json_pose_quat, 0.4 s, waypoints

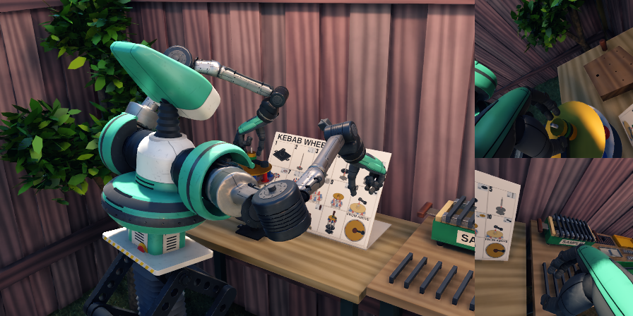R 391 -392 302, 5 16 -99, 94 -34 -1, 34, tips 15 22 124, 24 71 126, 6 71 126, -10 40 66, -22 39 59. L 406 52 300, 0 0 -100, 45 -89 0, 34, tips 15 -22 124, 24 -72 125, 7 -72 125, -10 -40 66, -21 -40 59. Base. Camera -680 -1113 888, 62 70 -36, 74 -67 -5
{"right": {"position": [0.391, -0.392, 0.302], "rotation": [0.053, -0.816, -0.571, -0.068], "gripper": 0.034, "thumb": [0.015, 0.022, 0.124], "index": [0.024, 0.071, 0.126], "middle": [0.006, 0.071, 0.126], "ring": [-0.010, 0.040, 0.066], "little": [-0.022, 0.039, 0.059]}, "left": {"position": [0.406, 0.052, 0.300], "rotation": [0.001, -0.973, -0.229, -0.001], "gripper": 0.034, "thumb": [0.015, -0.022, 0.124], "index": [0.024, -0.072, 0.125], "middle": [0.007, -0.072, 0.125], "ring": [-0.010, -0.040, 0.066], "little": [-0.021, -0.040, 0.059]}, "base": [0.000, 0.000, 0.000]}

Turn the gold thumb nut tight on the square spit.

{"right": {"position": [0.390, -0.392, 0.302], "thumb": [0.015, 0.023, 0.124], "little": [-0.021, 0.040, 0.059]}, "left": {"position": [0.406, 0.052, 0.301], "rotation": [0.002, -0.978, -0.210, -0.001], "gripper": 0.022, "thumb": [0.015, -0.030, 0.124], "index": [0.024, -0.064, 0.125], "middle": [0.007, -0.065, 0.125], "ring": [-0.010, -0.040, 0.065]}}
